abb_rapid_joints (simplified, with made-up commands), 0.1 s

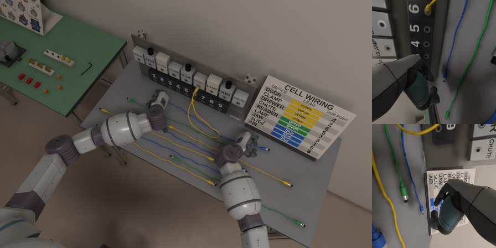R joints 89 46 -76 89 7 -68 24, 908 -378 77, 28 -74 -61, 95 31 7, 7, tips 24 39 133, 26 77 135, 9 55 93. L joints 81 26 -61 83 -5 -85 20, 914 235 66, 17 77 -62, -98 17 -7, 6, tips 24 -39 133, 27 -77 135, 9 -54 93. Torso joints 441. Base. Camera 365 -266 1279, 37 20 -91, 46 -89 0
T_ROB_R: MoveAbsJ [88.9,45.9,-75.6,89.4,7.2,-68.3,24.4], v10, fine, tool0;
T_ROB_R: g_MoveTo 6.6;
T_ROB_R: Set_thumb [24.4,38.9,133.1];
T_ROB_R: Set_index [26.4,77.3,135.5];
T_ROB_R: Set_middle [8.7,54.5,93.0];
T_ROB_L: MoveAbsJ [80.7,26.5,-61.4,82.6,-5.4,-84.8,20.3], v10, fine, tool0;
T_ROB_L: g_MoveTo 6.3;
T_ROB_L: Set_thumb [24.4,-39.2,133.3];
T_ROB_L: Set_index [26.8,-77.5,135.1];
T_ROB_L: Set_middle [8.7,-54.4,92.7];
Set_torso [441.5];
Set_base [0.0,0.0,0.0];

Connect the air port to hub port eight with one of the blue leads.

T_ROB_R: MoveAbsJ [89.1,42.9,-75.4,81.7,6.6,-68.1,25.9], v400, fine, tool0;
T_ROB_R: g_MoveTo 6.3;
T_ROB_R: Set_thumb [24.5,38.9,133.1];
T_ROB_R: Set_index [26.4,77.2,135.4];
T_ROB_R: Set_middle [8.7,54.7,92.2];
T_ROB_L: MoveAbsJ [81.6,23.1,-61.5,76.7,-7.4,-86.3,22.3], v300, fine, tool0;
T_ROB_L: g_MoveTo 6.4;
T_ROB_L: Set_thumb [24.4,-39.3,133.3];
T_ROB_L: Set_index [26.7,-77.5,135.1];
T_ROB_L: Set_middle [8.7,-54.5,92.8];
Set_base [-0.1,-0.1,0.0];
